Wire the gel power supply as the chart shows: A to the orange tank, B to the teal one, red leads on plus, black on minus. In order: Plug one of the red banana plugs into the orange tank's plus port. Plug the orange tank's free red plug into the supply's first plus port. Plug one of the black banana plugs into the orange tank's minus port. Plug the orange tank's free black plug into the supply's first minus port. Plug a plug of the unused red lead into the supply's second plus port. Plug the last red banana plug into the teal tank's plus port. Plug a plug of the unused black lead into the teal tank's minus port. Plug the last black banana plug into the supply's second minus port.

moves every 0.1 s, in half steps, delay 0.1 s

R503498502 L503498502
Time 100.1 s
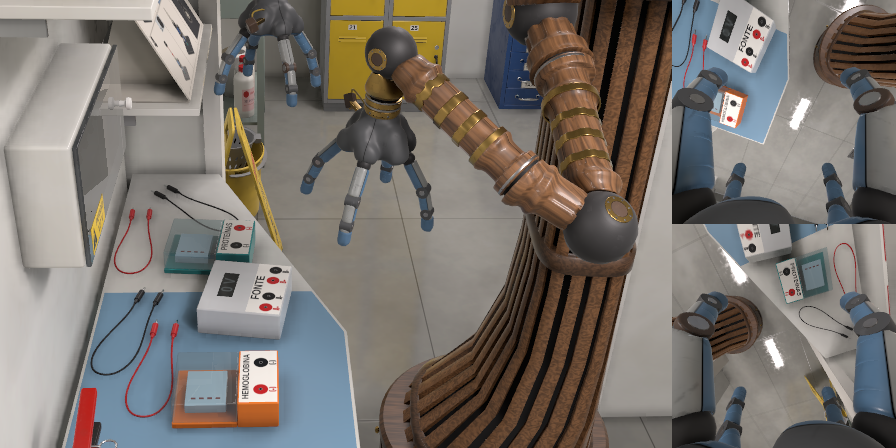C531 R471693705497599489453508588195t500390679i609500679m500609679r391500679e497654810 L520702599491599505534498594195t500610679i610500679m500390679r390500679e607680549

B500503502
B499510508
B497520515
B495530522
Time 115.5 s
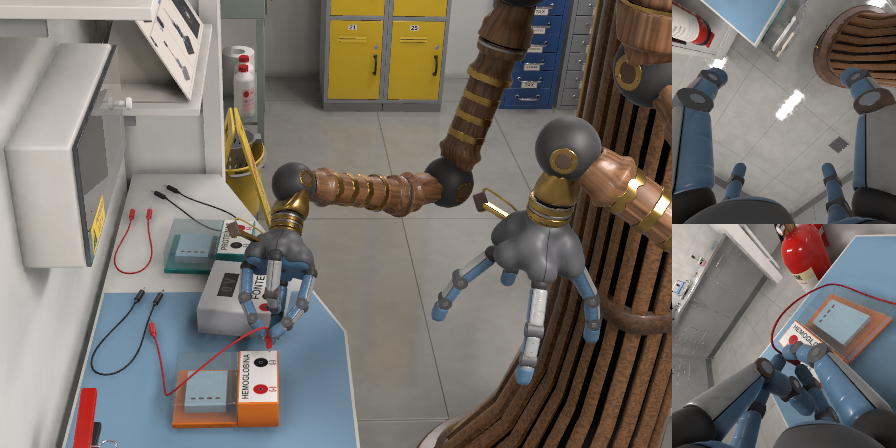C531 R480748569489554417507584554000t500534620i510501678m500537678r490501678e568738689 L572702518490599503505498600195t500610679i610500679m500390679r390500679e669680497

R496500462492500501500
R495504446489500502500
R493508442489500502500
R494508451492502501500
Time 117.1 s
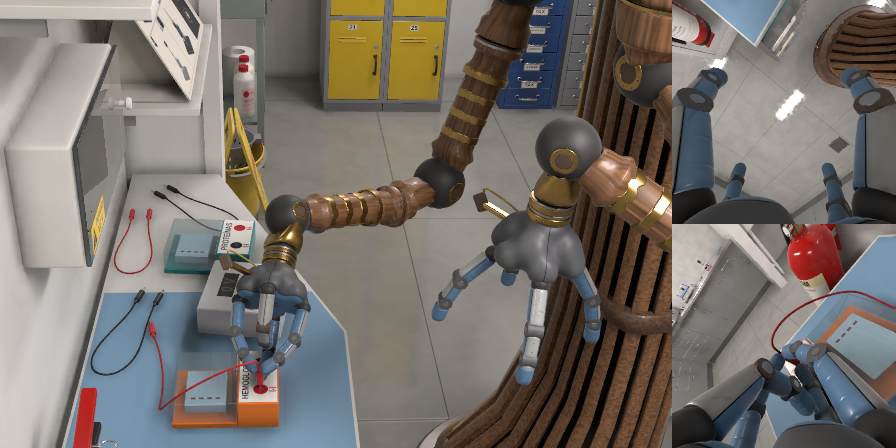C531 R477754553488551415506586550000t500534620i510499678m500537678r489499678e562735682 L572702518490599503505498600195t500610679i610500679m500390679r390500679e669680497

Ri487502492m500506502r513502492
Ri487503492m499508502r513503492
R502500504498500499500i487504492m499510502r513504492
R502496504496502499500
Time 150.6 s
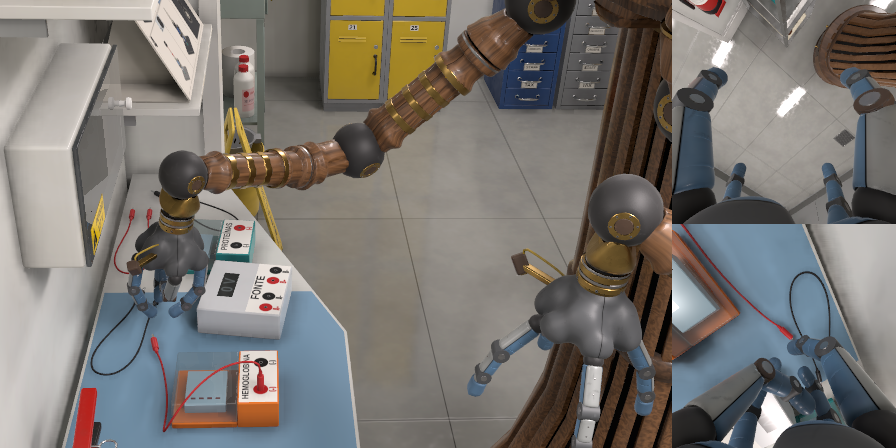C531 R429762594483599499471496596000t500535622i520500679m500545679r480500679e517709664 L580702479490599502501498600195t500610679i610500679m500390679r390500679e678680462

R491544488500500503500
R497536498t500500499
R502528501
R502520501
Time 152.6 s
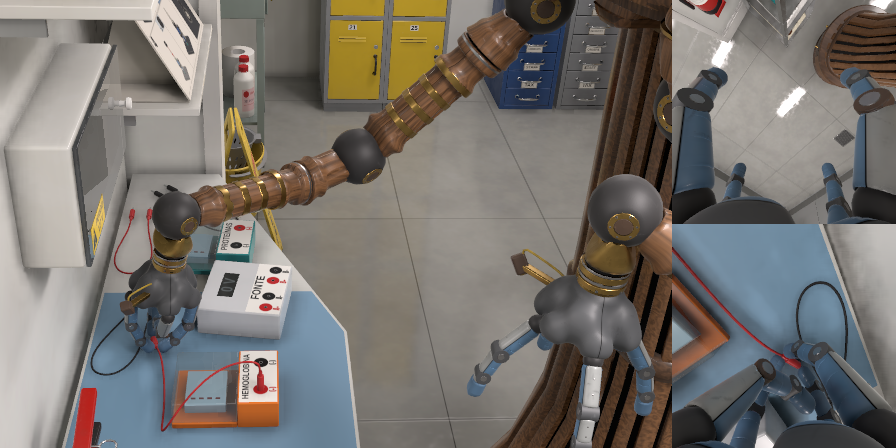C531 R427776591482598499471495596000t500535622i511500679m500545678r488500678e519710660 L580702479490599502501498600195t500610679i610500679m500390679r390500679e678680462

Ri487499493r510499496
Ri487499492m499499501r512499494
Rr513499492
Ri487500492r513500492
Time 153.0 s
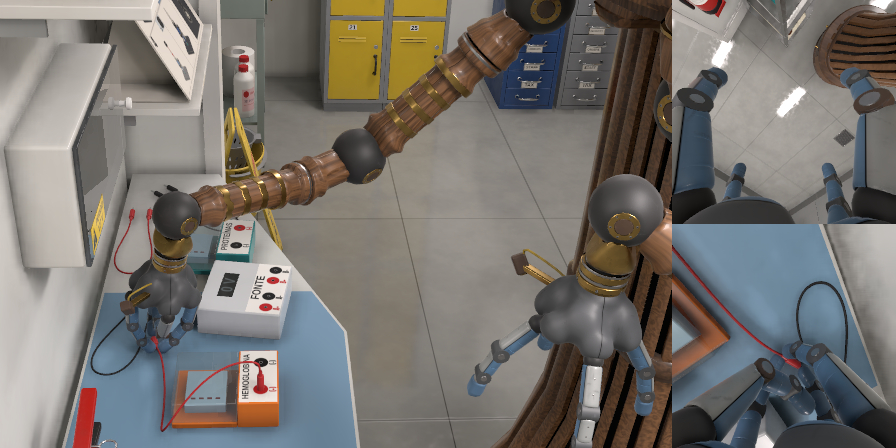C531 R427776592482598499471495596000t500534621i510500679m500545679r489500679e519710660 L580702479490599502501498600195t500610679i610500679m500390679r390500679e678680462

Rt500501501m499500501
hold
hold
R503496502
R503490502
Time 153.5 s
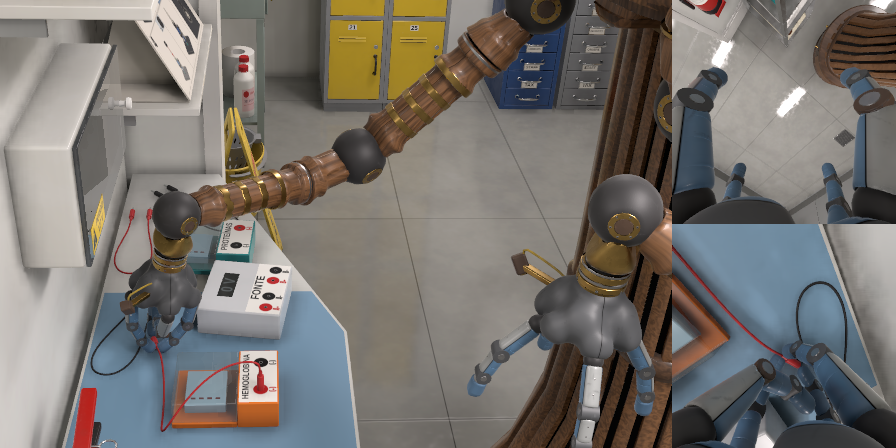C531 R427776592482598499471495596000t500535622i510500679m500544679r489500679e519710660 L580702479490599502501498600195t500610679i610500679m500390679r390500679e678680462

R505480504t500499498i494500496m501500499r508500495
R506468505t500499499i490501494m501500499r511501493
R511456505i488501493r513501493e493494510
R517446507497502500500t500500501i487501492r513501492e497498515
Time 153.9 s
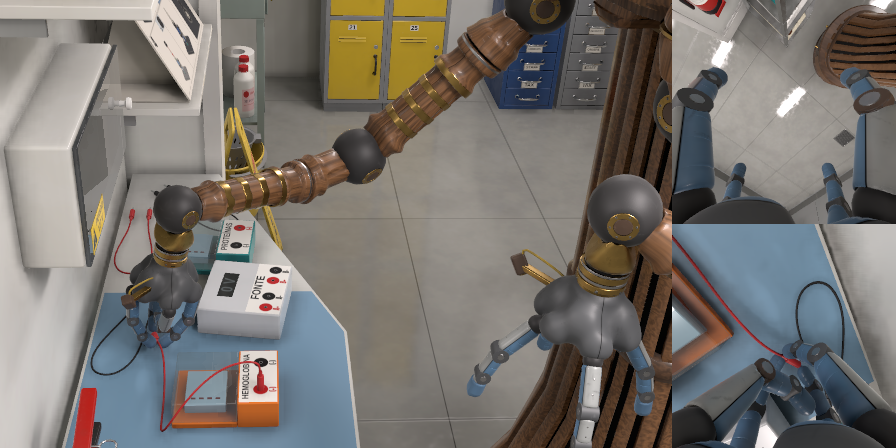C531 R427772592482598499471496596000t500534621i511500679m500544679r489500679e519710661 L580702479490599502501498600195t500610679i610500679m500390679r390500679e678680462

R529432514486512505500e523522529
R543424522473524510500e552548541
R556428531465530511500
R566438538460532510500
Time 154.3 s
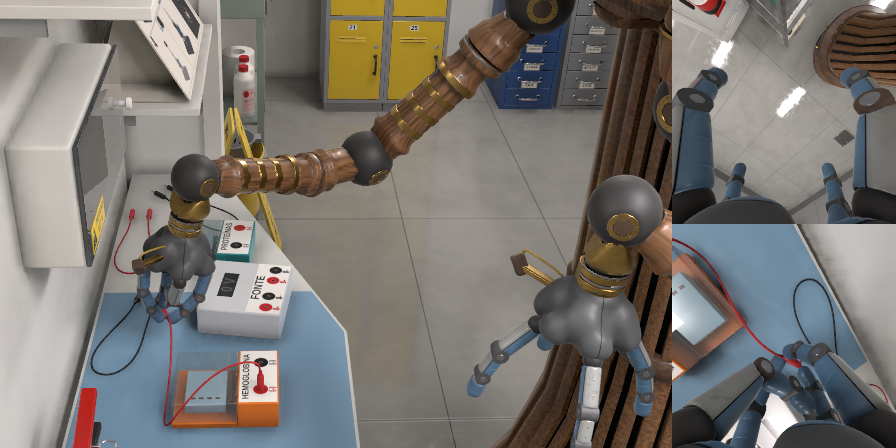C531 R433758594477597490480505598000t500534622i510500678m500545679r489501678e525716668 L580702479490599503501498600195t500610679i610500679m500390679r390500679e678680462

R571450542458532506500
R572460543458532504500
R572472543459530502500
R571480545460526503500
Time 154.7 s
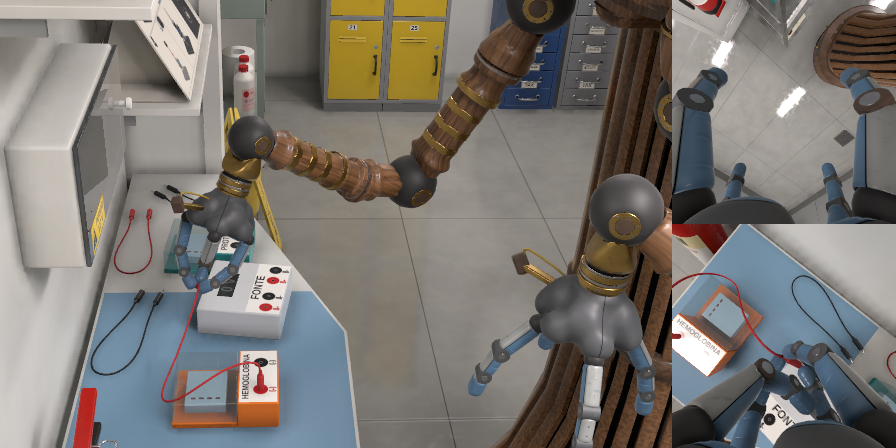C531 R448746601466588468502535594000t500534621i510501678m500545679r489501678e550732673 L581702479490599502501498600195t500610679i610500679m500390679r390500679e678680462

R571486545460524500500
R571490545460522498500
R570496544460522498500
R571502542460520498500
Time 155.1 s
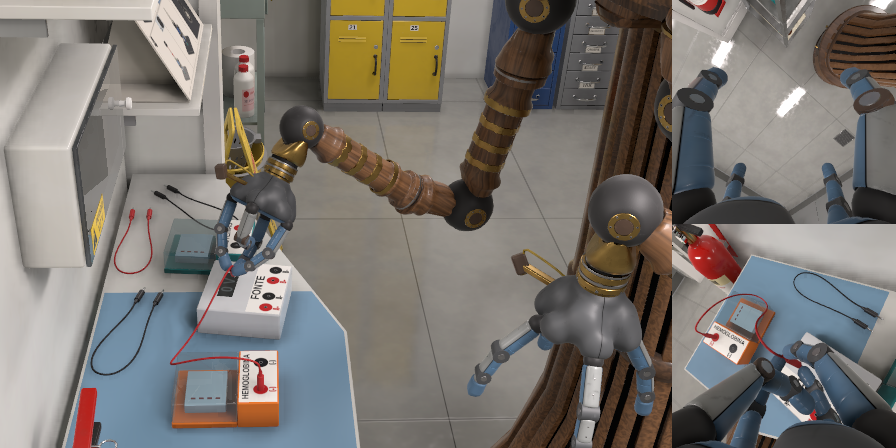C531 R465742611457574448520564575000t500534621i510501678m500545679r489501678e587743666 L580702479490599502501498600195t500610679i610500679m500390679r390500679e678680462

R571506542459518495500
R568510542460516493500e610494459
R562516541465514494500
R549522531478508496500
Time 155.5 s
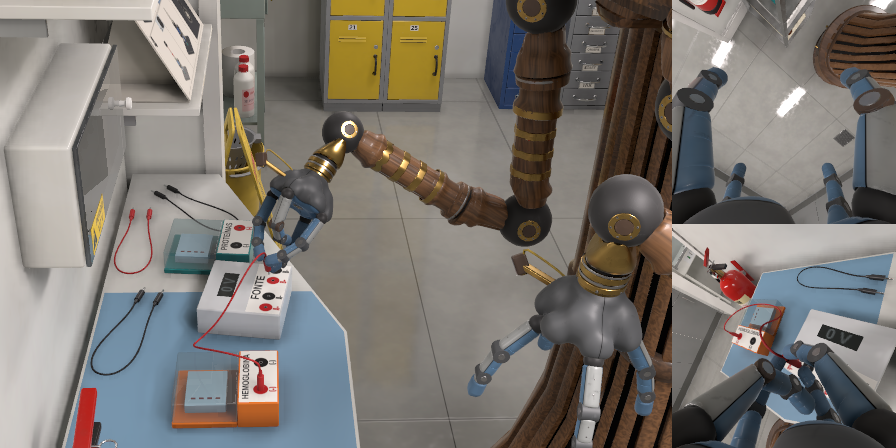C531 R478742618451560436530580552000t500534622i510501678m500545679r489501678e607742658 L580702479490599502501498600195t500610679i610500679m500390679r390500679e678680462

R533524522
R518518513
R505508506
R500504503
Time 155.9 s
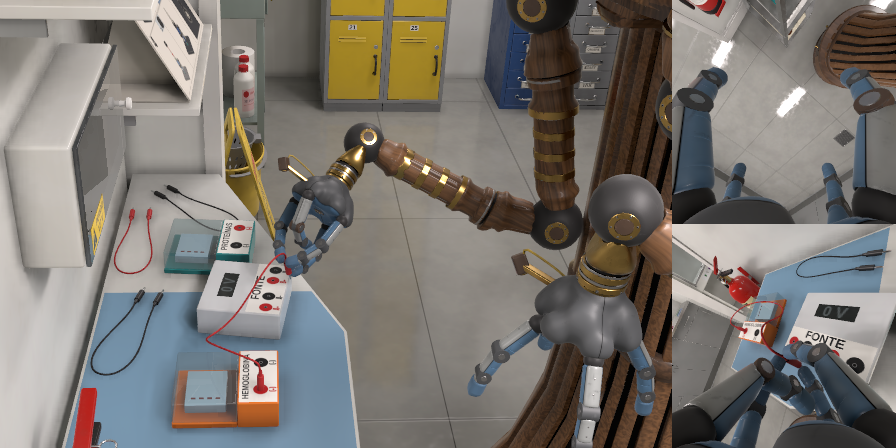C531 R486747623450554432532584543000t500534621i510501678m500545679r489501678e618740653 L580702479490599502501498600195t500610679i610500679m500390679r390500679e678680461

hold
hold
hold
hold
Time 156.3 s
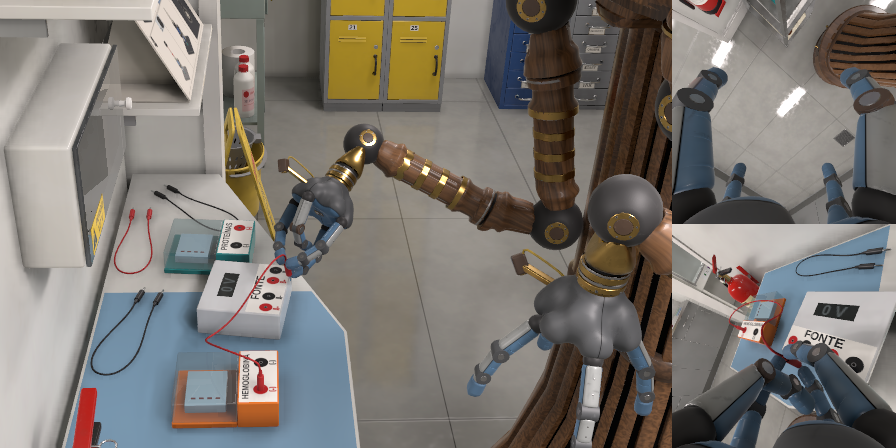C531 R486747623450554433533584543000t500534622i510501678m500545679r489501678e618740653 L580702479490599502501498600195t500610679i610500679m500390679r390500679e678680461

hold
hold
Ri492499496m500493500r508499496
R502498504i488499493m500494500r512498493
Ri487498492m500492499r513498492
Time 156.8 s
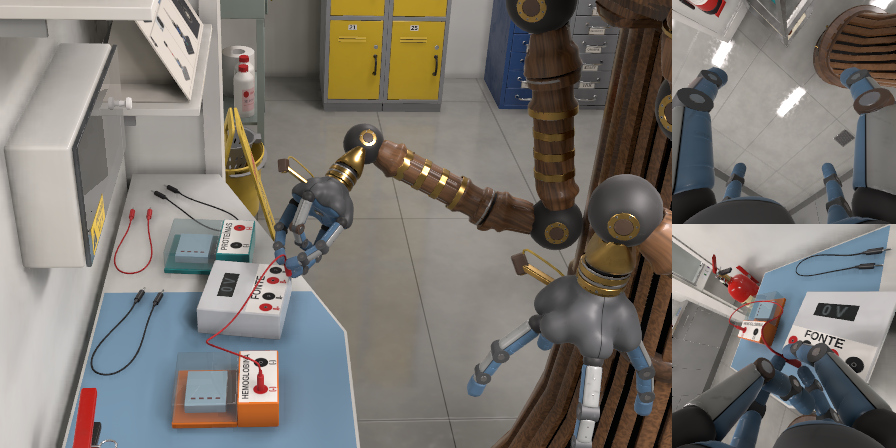C531 R486747623450554433533584543000t500534621i511500679m500541679r489500679e618740653 L580702479490599502501498600195t500610679i610500679m500390679r390500679e678680461

Ri487499492m500491499
Ri487501492
Rt500500499i487502492m499497499r513501492
hold
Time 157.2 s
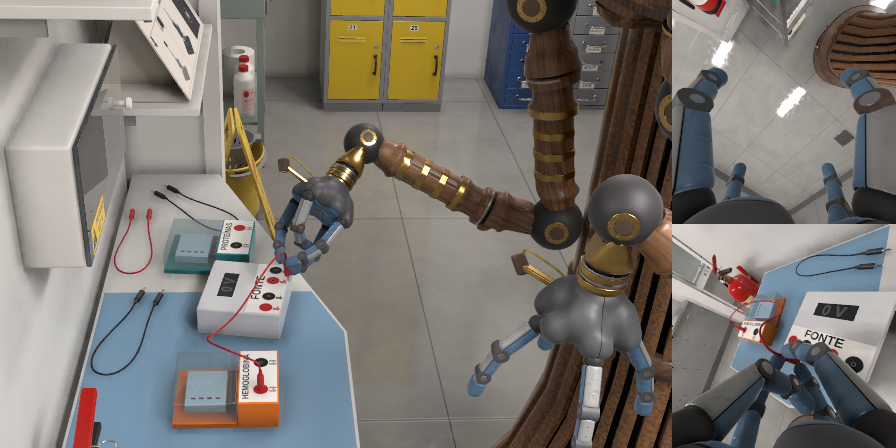C531 R486747623450554433533584543000t500534621i510498678m500535679r489499678e618740653 L580702479490599502501498600195t500610679i610500679m500390679r390500679e678680461

hold
hold
hold
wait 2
R486500482
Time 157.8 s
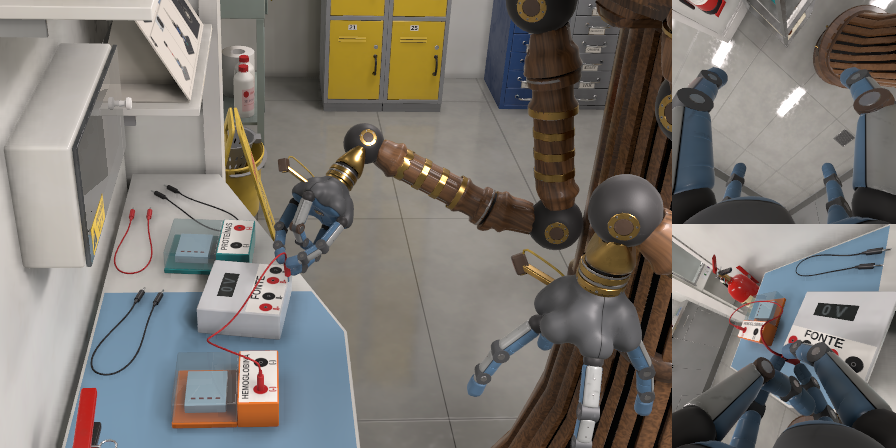C531 R486747623450554433533584543000t500534621i510499678m499536678r489499678e618740653 L580702479490599502501498600195t500610679i610500679m500390679r390500679e678680461

R470500460
R464502451501500498500
R465506452
R473508463
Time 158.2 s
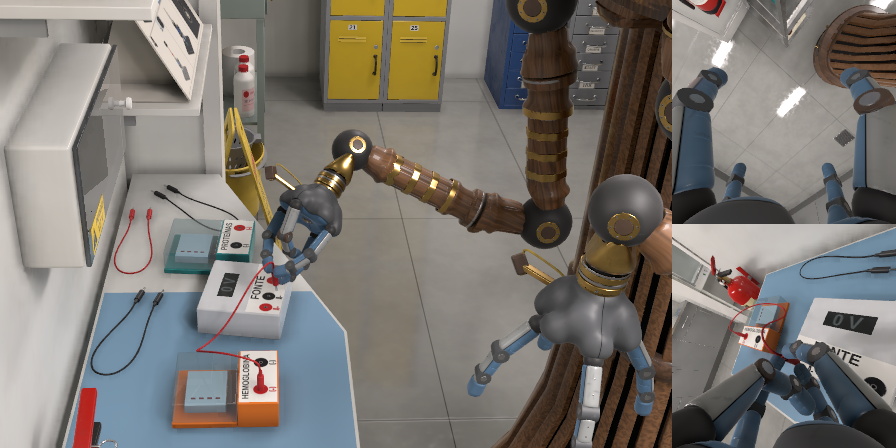C531 R479748614451555433533583544000t500534621i510499678m499536678r489499678e614741655 L580702479490599502501498600195t500610679i610500679m500390679r390500679e678680461

R482510474
R492510487
R498510496
R500508500
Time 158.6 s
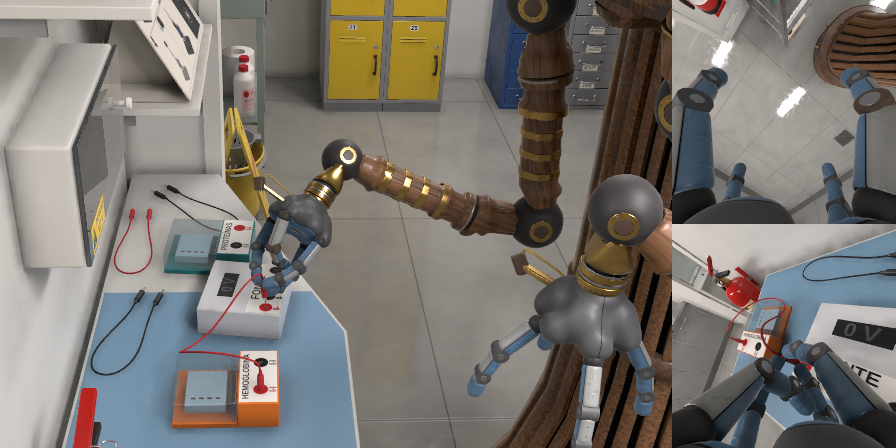C531 R475750609451555433534583544000t500534621i510499678m499536678r489499678e610742657 L580702479490599502501498600195t500610679i610500679m500390679r390500679e678680462

R500508503
R502508504
R502508504501500498500
R502506504506500495500
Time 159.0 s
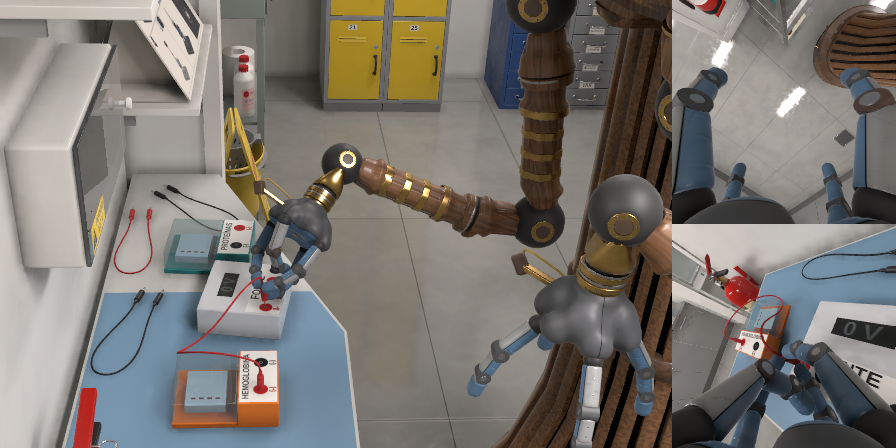C531 R475752609451555433534583544000t500534621i510499678m499536678r489499678e610742657 L580702479490599502501498600195t500610679i610500679m500390679r390500679e678680461

R500506503509500494500
R500502503505500496500
hold
hold
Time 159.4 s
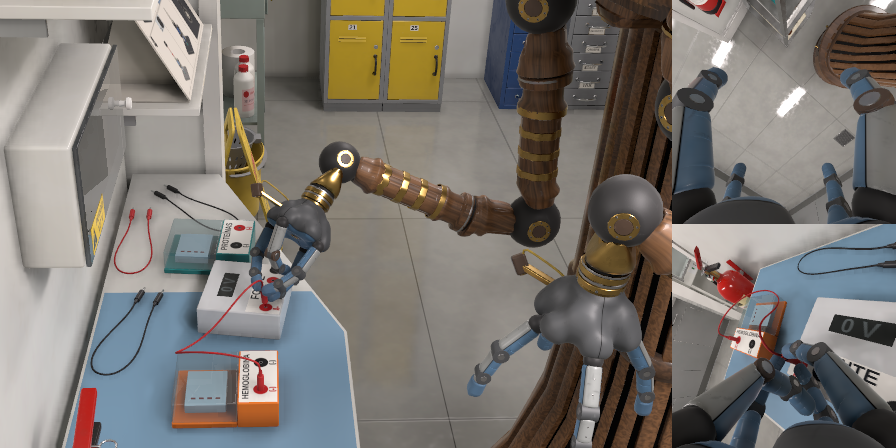C531 R475753609452560435536580547000t500534621i510499678m499536678r489499678e608742658 L580702479490599502501498600195t500610679i610500679m500390679r390500679e678680461

hold
R507500508508500496500
R510502510514500491500t500500501i491501495m501506501r510501495
R507502508521500485500t500500499i488502493r511502494
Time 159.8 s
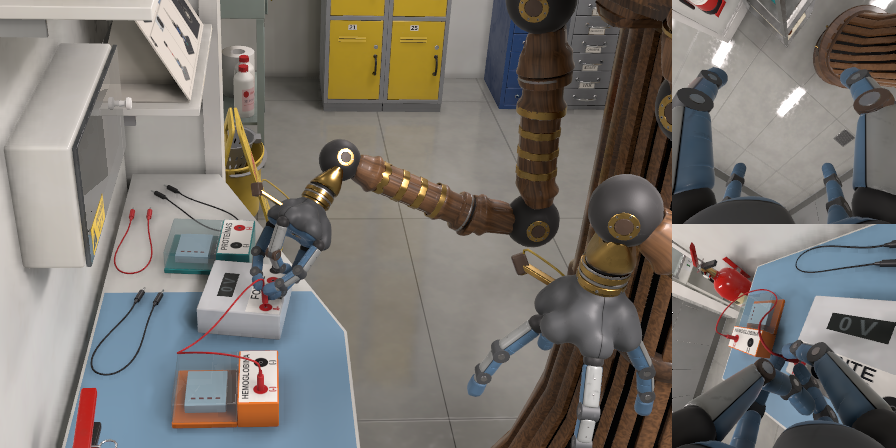C531 R476753610454563438538578550000t500534621i510499678m499535678r489499678e608742658 L580702479490599502501498600195t500610679i610500679m500390679r390500679e678680461

R502502501526500482500i487504493m501505501r512503493
R498502499528500478500i487505492m500501500r513504492
R497504498529500477500t500500501i487506492r513505492
R497506498529500477500i487507492r513505492
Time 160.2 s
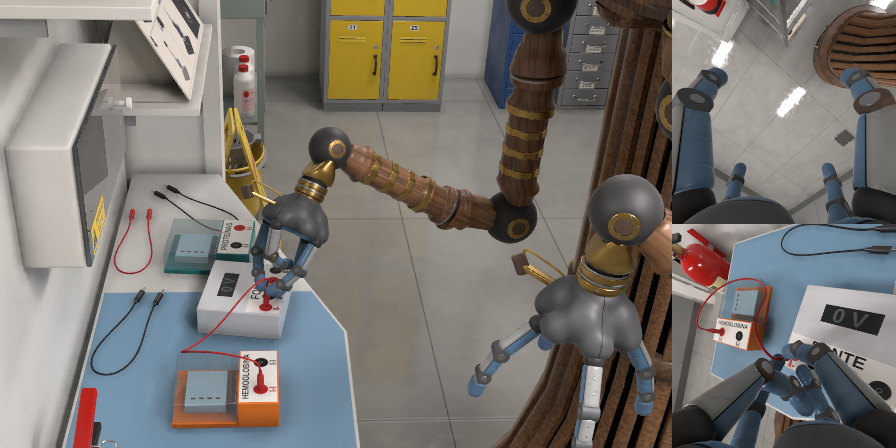C531 R477754610463579451547561563000t500534620i510500678m500540679r489500678e597743662 L580702479490599502501498600195t500610679i610500679m500390679r390500679e678680461

R498506499527500480500
R500510500523498482500
R502514501520498483500
R505520504513500489500t500500501i494499497r507500497
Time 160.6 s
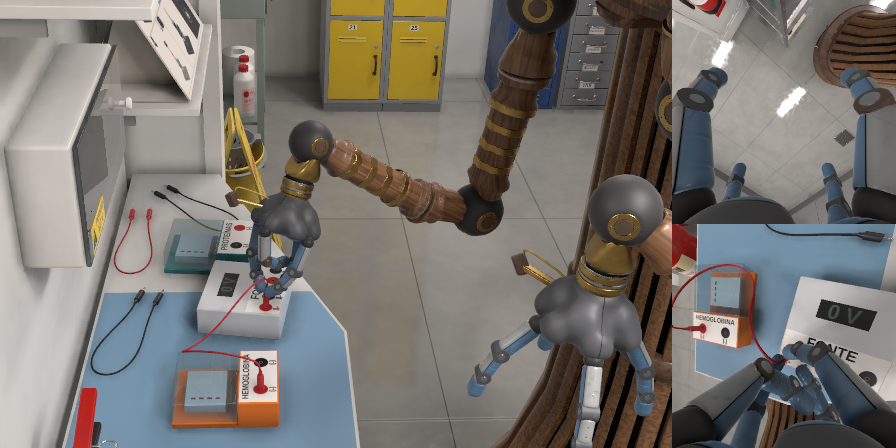C531 R476755610475591467554542573000t500534621i510500678m500540679r490500678e581742666 L580702479490599502501498600195t500610679i610500679m500390679r390500679e678680462

R505524504t500500499i490499495r510501496
R505526504i490502495r509504496
R502524504i490507495r510509495
R502518504i489509494r512509493
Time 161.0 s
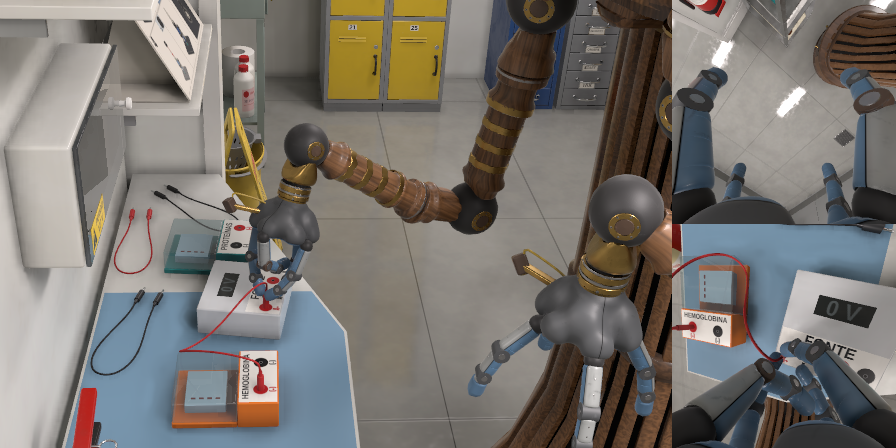C531 R477757610477593470555538574000t500534620i510495678m500540679r490495678e578741667 L581702479490599502501498600195t500610679i610500679m500390679r390500679e678680462

R502514504t500500501i488509493r513509492
R502506501
R502498501
R502496501
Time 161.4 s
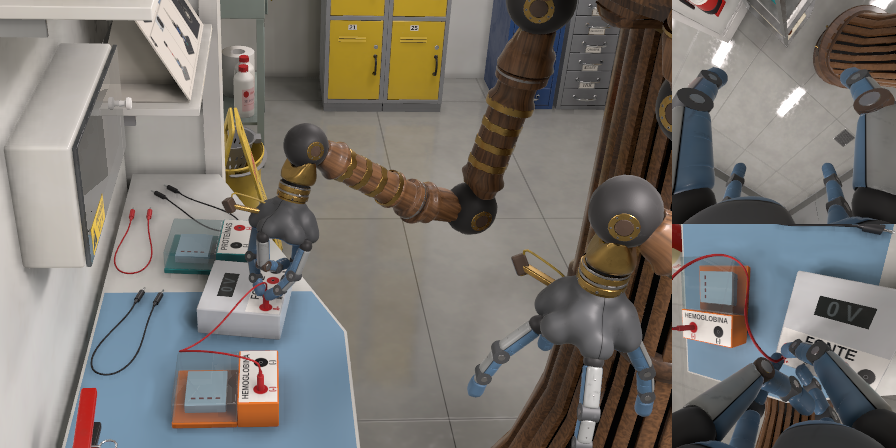C531 R476756610477593470555538574000t500534621i510498678m500540679r490498678e577741667 L580702479490599502501498600195t500610679i610500679m500390679r390500679e678680461

R502498504501500498500
R504500505t500500499i491501495r509501495
Ri489500494r511501494
Ri506501501m500505501r494501501
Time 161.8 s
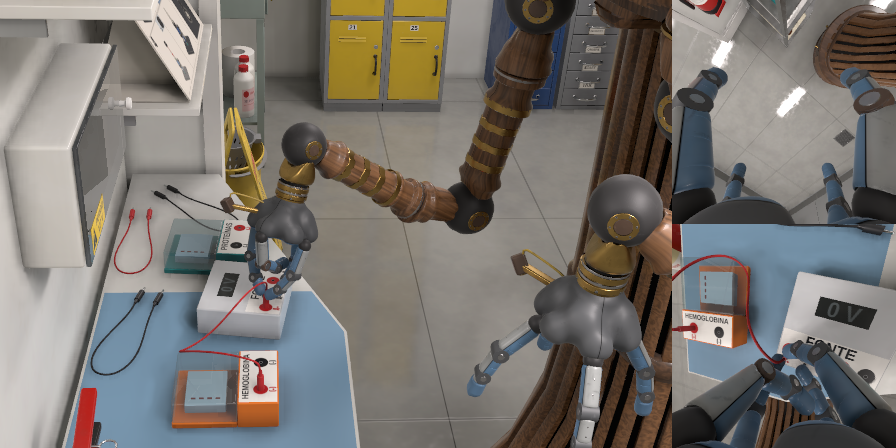C531 R476756610477593471556537574000t500534620i511499678m500540679r490499678e576741667 L580702479490599502501498600195t500610679i610500679m500390679r390500679e678680462

hold
Rt500500501i506504501m500504500r494504501
Rt500500502i506503501r494502501
Ri506500500r494500500
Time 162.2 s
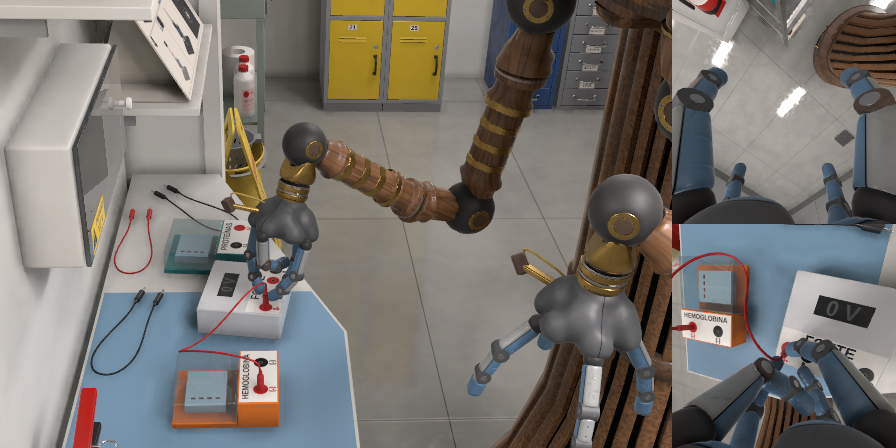C531 R477756610478593471556537575000t500534621i517502679m500544679r483502679e576741667 L580702479490599502501498600195t500610679i610500679m500390679r390500679e678680462

Ri503498500r497498500
hold
Rt500500498
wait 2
R501474508
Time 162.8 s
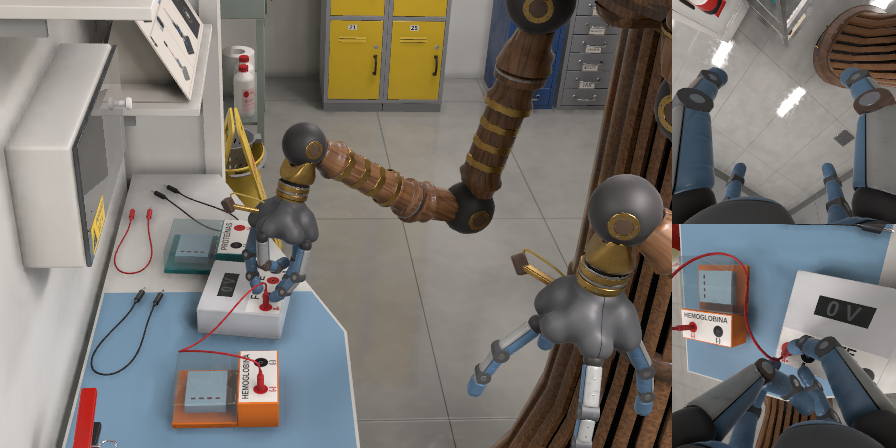C531 R477756610478593471556537575000t500534620i520500679m500544679r480500679e576741667 L580702479490599502501498600195t500610679i610500679m500390679r390500679e678680462

R497446518t500500501
R476430529504494501500t500500502
R453428540510488503500e406472530
R428448544519482504500e394464534
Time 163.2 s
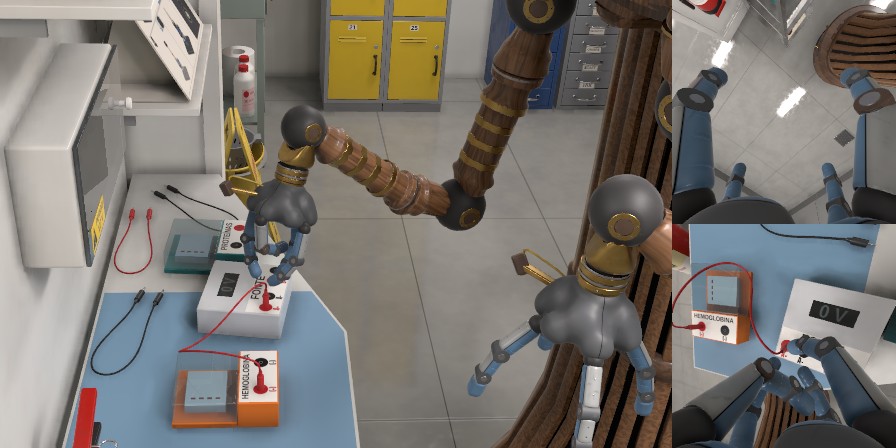C531 R475747614477593472554536576000t500534621i520500679m500544679r480500679e569739669 L581702479490599502501498600195t500610679i610500679m500390679r390500679e678680462

R410474545525478506500e396458530
R403496541528474506500t500500499e407456526
R403512541530474507500t500500498e421458524
R407530539528474506500e433460520
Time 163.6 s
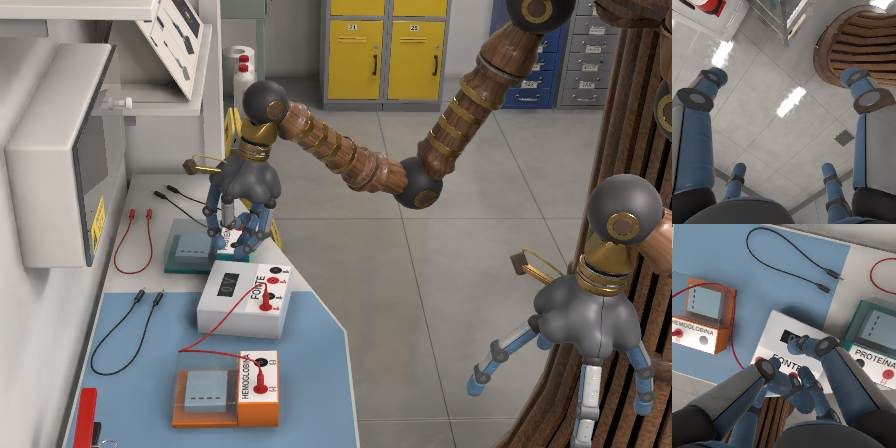C531 R456740623478596485540523589000t500534622i520500679m500544679r480500679e547731675 L580702479490599502501498600195t500610679i610500679m500390679r390500679e678680462

R414544533528474503500t500501500e443464517
R425552527525476503500t500500501
R442554522522478504500t500500501
R463548513515486503500
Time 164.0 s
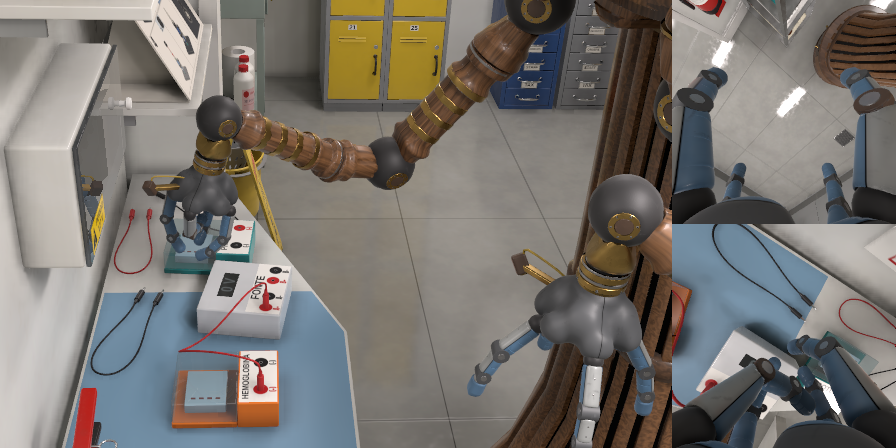C531 R435751631478597503519502598000t500534621i520500679m500544679r480500679e533722679 L580702479490599502501498600195t500610679i610500679m500390679r390500679e678680462

R481538509506494502500
R495524504
R500510503500500503500t500500499
R502504501
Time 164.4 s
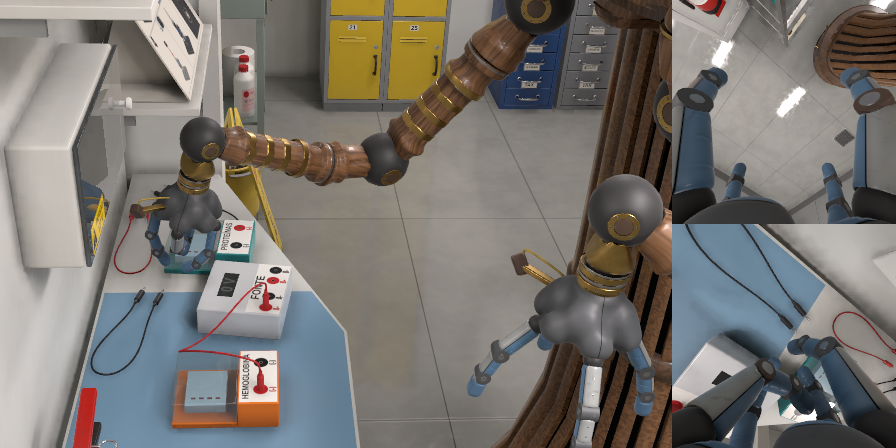C531 R431757633477597506514497599000t500534622i520500679m500544679r480500679e532721679 L580702479490599502501498600195t500610679i610500679m500390679r390500679e678680462

hold
hold
Rt500500501
Ri502500500r505500500
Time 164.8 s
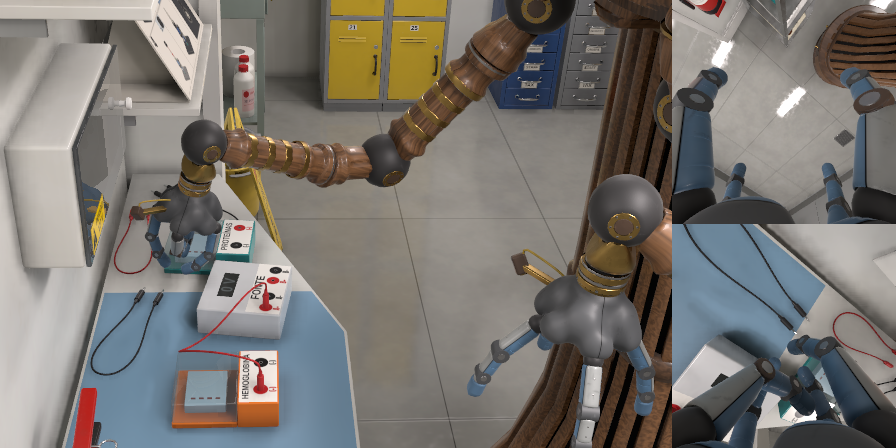C531 R431758632476597507515497599000t500534621i520500679m500544679r480500679e533722679 L580702479490599502501498600195t500610679i610500679m500390679r390500679e678680462

hold
hold
hold
Rt500500499
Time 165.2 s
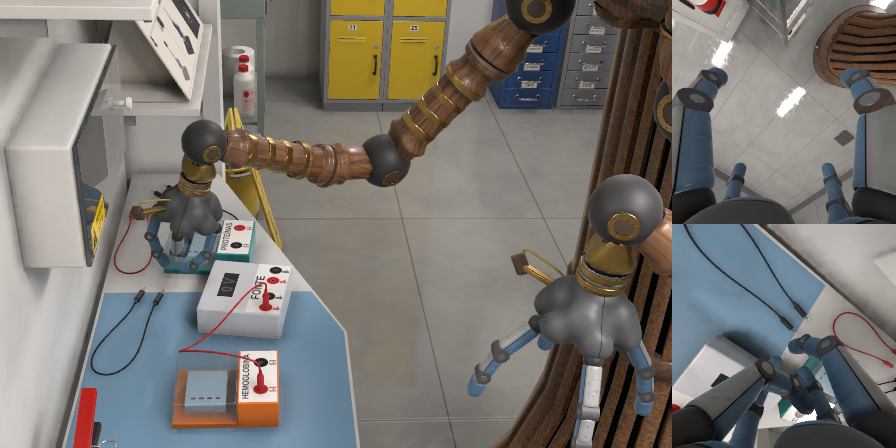C531 R431758632476597507515497599000t500534621i522500679m500544679r485500679e533722679 L580702479490599502501498600195t500610679i610500679m500390679r390500679e678680462

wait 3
Rt500500501
hold
hold
R488504496
R472512487
R461526482t500500499
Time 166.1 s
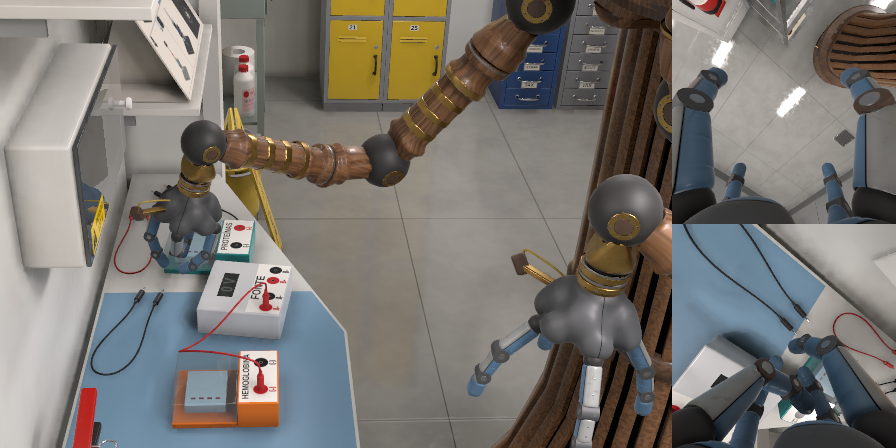C531 R430758632477597507515497599000t500534622i522500679m500544679r485500679e532721678 L580702479490599502501498600195t500610679i610500679m500390679r390500679e678680462

R460540480e468476486
R469546485
R482544494
R494536498t500500501
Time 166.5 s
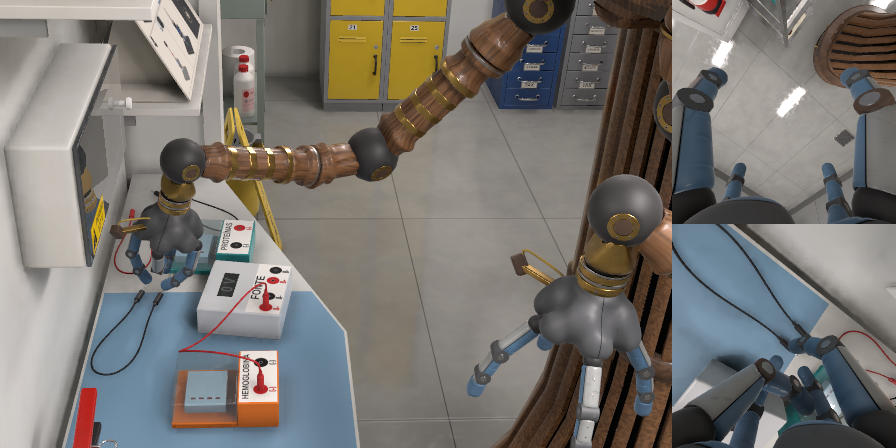C531 R421766628477597507515496599000t500534621i522500679m500544679r485500679e526717675 L580702479490599502501498600195t500610679i610500679m500390679r390500679e678680462

R500526500
R502520501
R500518503
R500514503
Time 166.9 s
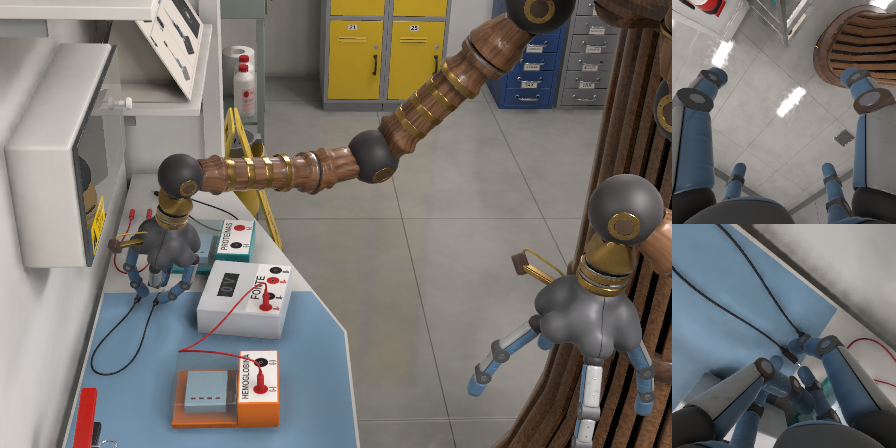C531 R420774627477597507515497599000t500534622i522500679m500544679r485500679e527718674 L580702479490599502501498600195t500610679i610500679m500390679r390500679e678680462

R502510501t500500499
R502506501
hold
R500502503
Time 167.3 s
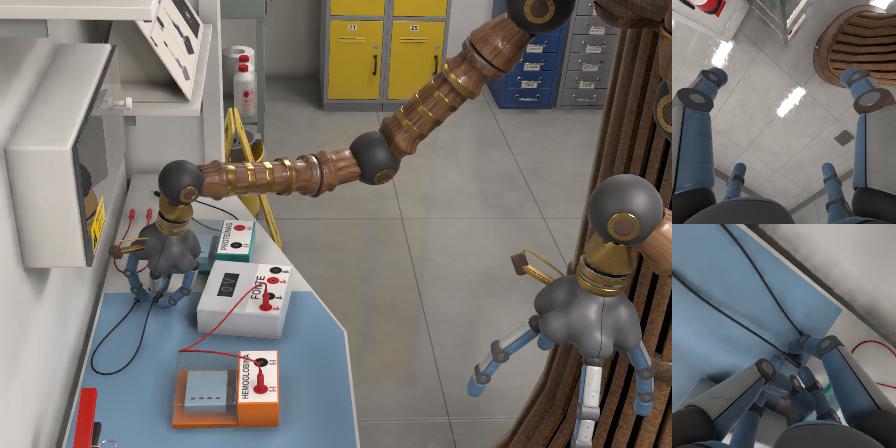C531 R420776627477597507515497599000t500534621i522500679m500545679r485500679e527718674 L580702479490599502501498600195t500610679i610500679m500390679r390500679e678680462

Rt500500501m500501500
Rm500501501
hold
hold
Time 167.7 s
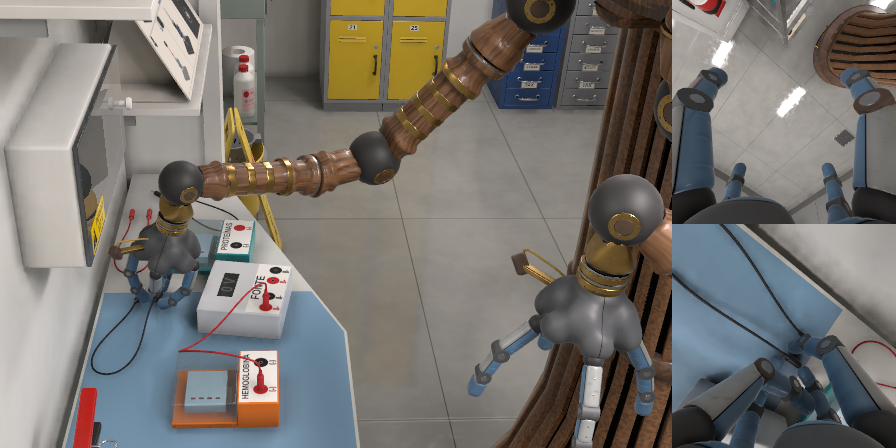C531 R420776627476597507515496599000t500534621i522500679m500545679r485500679e527718674 L580702479490599502501498600195t500610679i610500679m500390679r390500679e678680462

hold
Rt500500499i494500500r503500500
hold
Ri494500500
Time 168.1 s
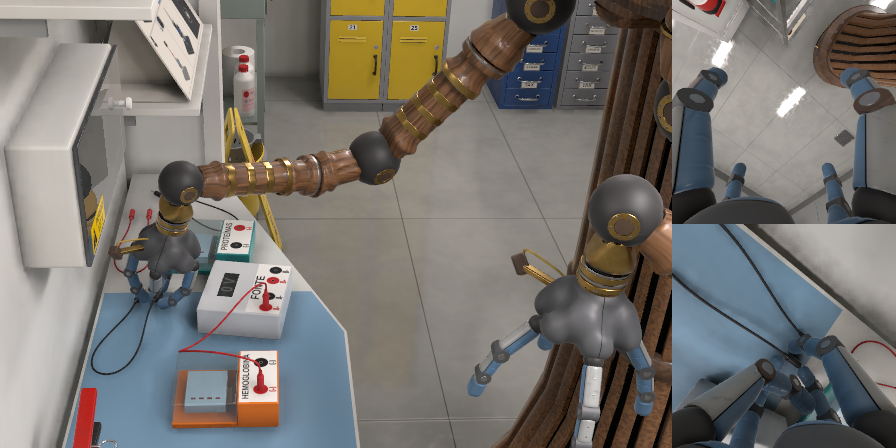C531 R420776627476597507515496599000t500534621i521500679m500545679r485500679e527718674 L580702479490599502501498600195t500610679i610500679m500390679r390500679e678680462

Ri494500499
Rt500500501m499501501
hold
Ri498500500m500502501
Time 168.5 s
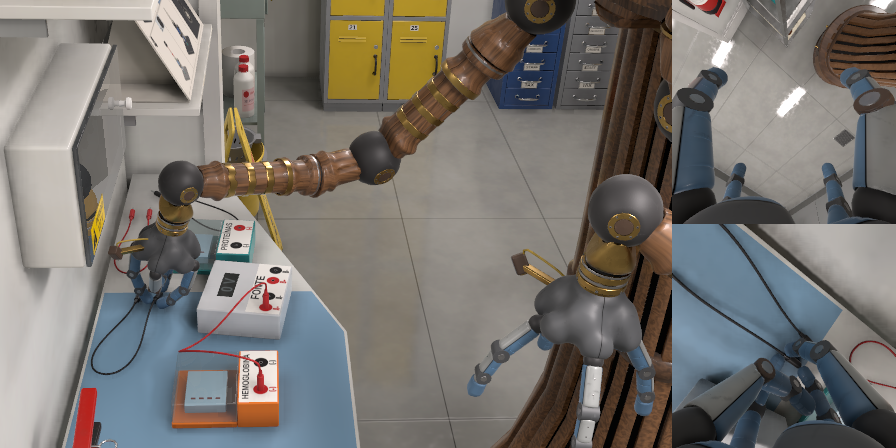C531 R420776627476597507515496599000t500534621i514500679m500545679r488500679e527718674 L580702479490599502501498600195t500610679i610500679m500390679r390500679e678680462

Ri497499500
Ri496499500
Rt500500499i496499499
Rm501501500
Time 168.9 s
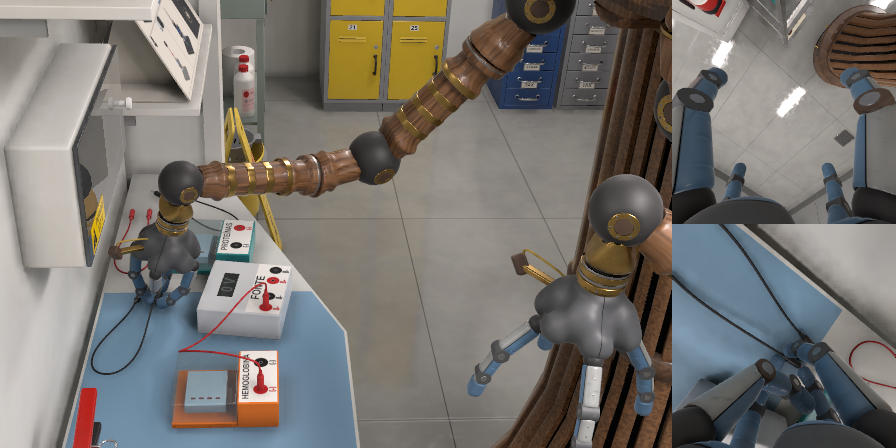C531 R420776627476597507515496599000t500534622i512500680m500545679r488500679e527718674 L580702479490599502501498600195t500610679i610500679m500390679r390500679e678680462

Ri500501498m501500499r501500499
Ri494501496m501499499r510500494
R502500504t500500501i491501494m500498499r513501492
Ri487501492m499497500r513501493
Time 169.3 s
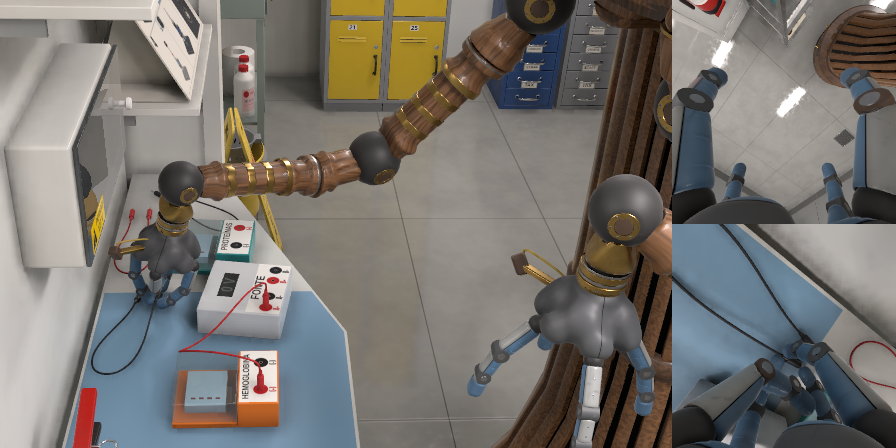C531 R420776627476597507515496599000t500534621i511500678m501546679r488500678e527718674 L580702479490599502501498600195t500610679i610500679m500390679r390500679e678680462

Ri487502492m498496500r512501493
hold
Rm498497501
hold
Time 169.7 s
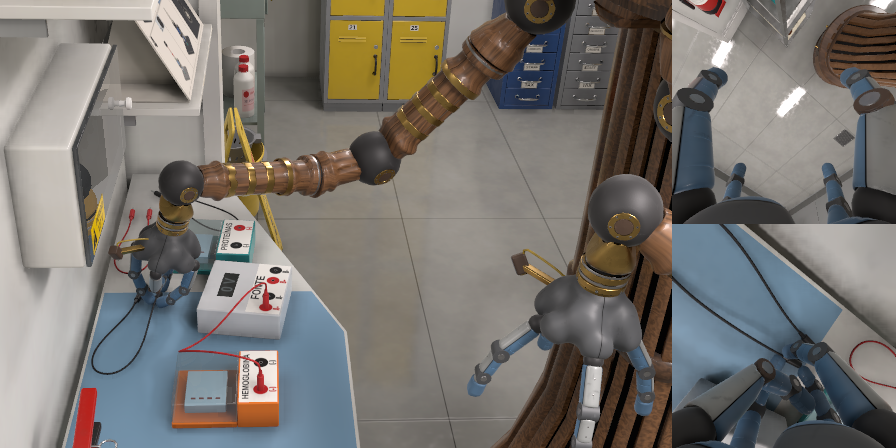C531 R420776627476597507515496599000t500534622i511500678m500544679r490500678e527718674 L580702479490599502501498600195t500610679i610500679m500390679r390500679e678680462

hold
Rt500500499i491500496m500501499r509500496
Ri490500495m501502498
Rt500500501m501504498
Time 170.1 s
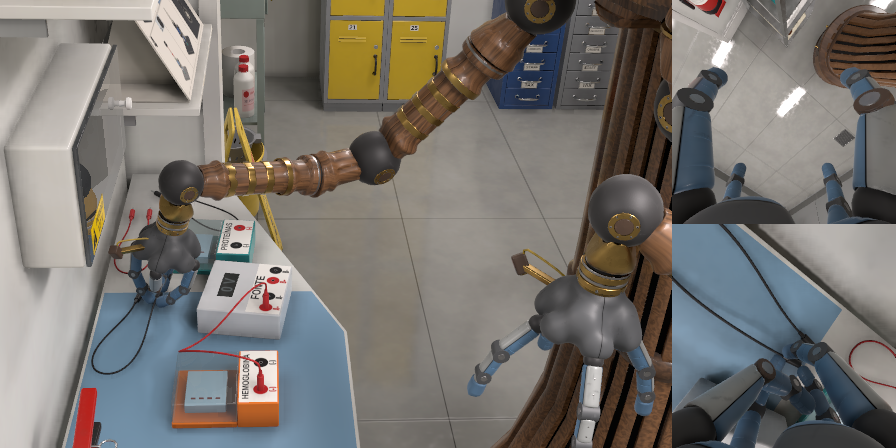C531 R420776627476597507515496599000t500535621i511500679m500544679r489500678e527718674 L580702479490599502501498600195t500610679i610500679m500390679r390500679e678680462

Rt500500501i488500493r511500494
Ri487501492m500502500r513500492
Rm500499501
hold
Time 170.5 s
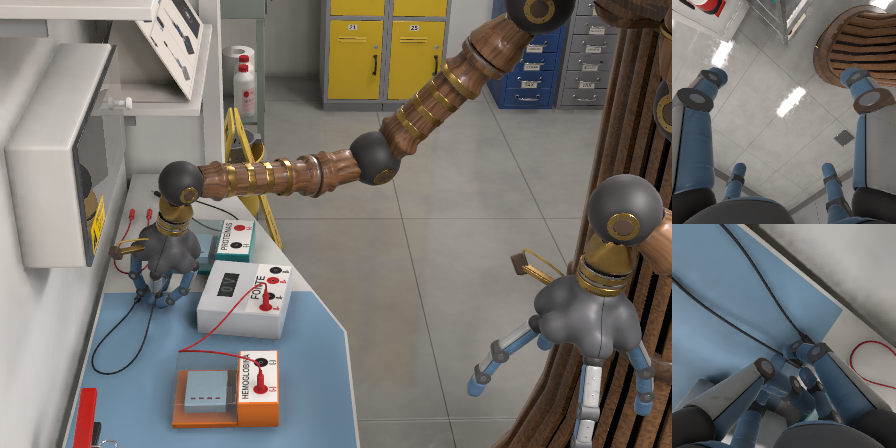C531 R420776627477597507515497599000t500535622i511500679m501547678r490500678e528718674 L580702479490599502501498600195t500610679i610500679m500390679r390500679e678680462

R502494501
R504488501
R507478500
R507470500
